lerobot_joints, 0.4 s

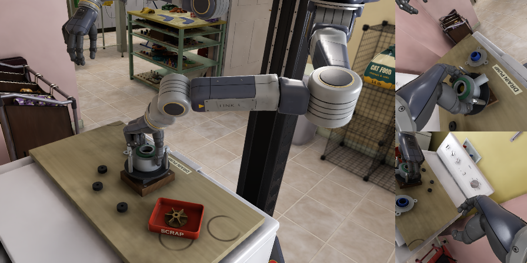R joints 80 93 -82 99 100 -61 -10, 484 -325 273, 0 0 -100, 88 47 0, 46, tips 15 17 124, 23 77 125, 6 77 125, -10 40 66, -22 39 59. L joints 25 75 -93 72 105 -56 -52, 505 1 107, 0 0 -100, 0 100 0, 71, tips 16 -5 124, 24 -92 126, 6 -91 126, -10 -43 56, -22 -41 51. Torso joints 723. Base. Camera 913 550 567, -64 -59 -49, -71 70 7
{"right_j1.pos": 79.9, "right_j2.pos": 93.4, "right_j3.pos": -81.9, "right_j4.pos": 98.8, "right_j5.pos": 100.5, "right_j6.pos": -60.7, "right_j7.pos": -9.6, "right_grip.pos": 47, "right_thumb_x.pos": 15.1, "right_thumb_y.pos": 16.6, "right_thumb_z.pos": 124.2, "right_index_x.pos": 23.4, "right_index_y.pos": 77.2, "right_index_z.pos": 125.1, "right_middle_x.pos": 6.0, "right_middle_y.pos": 77.1, "right_middle_z.pos": 124.9, "right_ring_x.pos": -9.8, "right_ring_y.pos": 40.4, "right_ring_z.pos": 66.0, "right_little_x.pos": -21.6, "right_little_y.pos": 38.7, "right_little_z.pos": 59.5, "left_j1.pos": 25.4, "left_j2.pos": 74.6, "left_j3.pos": -93.2, "left_j4.pos": 72.4, "left_j5.pos": 104.7, "left_j6.pos": -56.3, "left_j7.pos": -52.0, "left_grip.pos": 74, "left_thumb_x.pos": 15.9, "left_thumb_y.pos": -5.5, "left_thumb_z.pos": 124.4, "left_index_x.pos": 24.0, "left_index_y.pos": -91.6, "left_index_z.pos": 126.0, "left_middle_x.pos": 6.3, "left_middle_y.pos": -91.3, "left_middle_z.pos": 125.6, "left_ring_x.pos": -9.9, "left_ring_y.pos": -43.1, "left_ring_z.pos": 55.5, "left_little_x.pos": -22.0, "left_little_y.pos": -41.5, "left_little_z.pos": 50.7, "t1.pos": 722.9, "forward.pos": 0.0, "left.pos": 0.0, "turn_left.pos": 0.0}

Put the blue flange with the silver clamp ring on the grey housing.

{"right_j1.pos": 79.9, "right_j2.pos": 93.4, "right_j3.pos": -81.9, "right_j4.pos": 98.8, "right_j5.pos": 100.5, "right_j6.pos": -60.7, "right_j7.pos": -9.6, "right_grip.pos": 48, "right_thumb_x.pos": 15.3, "right_thumb_y.pos": 16.5, "right_thumb_z.pos": 124.2, "right_index_x.pos": 23.4, "right_index_y.pos": 76.8, "right_index_z.pos": 125.5, "right_middle_x.pos": 6.0, "right_middle_y.pos": 77.9, "right_middle_z.pos": 124.8, "right_ring_x.pos": -9.9, "right_ring_y.pos": 40.3, "right_ring_z.pos": 65.5, "right_little_x.pos": -21.4, "right_little_y.pos": 38.6, "right_little_z.pos": 59.4, "left_j1.pos": 25.3, "left_j2.pos": 74.7, "left_j3.pos": -93.3, "left_j4.pos": 72.4, "left_j5.pos": 104.7, "left_j6.pos": -56.3, "left_j7.pos": -51.9, "left_grip.pos": 85, "left_thumb_x.pos": 14.9, "left_thumb_y.pos": 2.2, "left_thumb_z.pos": 124.4, "left_index_x.pos": 23.9, "left_index_y.pos": -94.6, "left_index_z.pos": 126.1, "left_middle_x.pos": 6.3, "left_middle_y.pos": -94.8, "left_middle_z.pos": 125.7, "left_ring_x.pos": -9.9, "left_ring_y.pos": -41.1, "left_ring_z.pos": 59.5, "left_little_x.pos": -22.0, "left_little_y.pos": -40.5, "left_little_z.pos": 54.7, "t1.pos": 722.9, "forward.pos": 0.1, "left.pos": -0.1, "turn_left.pos": 0.0}
